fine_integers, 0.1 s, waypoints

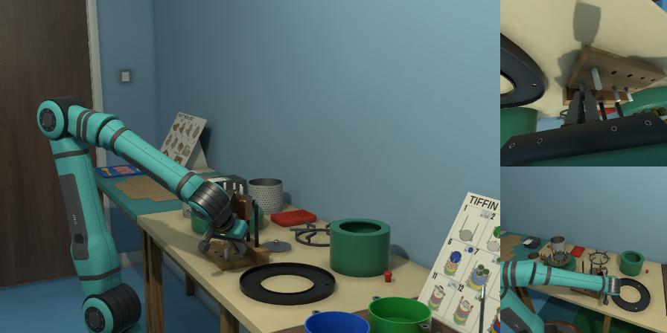R 296 -320 52, 62 16 -77, -26 97 0, 7. Camera -799 -1504 614, 68 71 -20, 72 -70 -2
29648,-32044,5236,-3178,24268,1135,691

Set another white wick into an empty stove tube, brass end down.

29644,-32002,5266,-3215,24227,1223,0
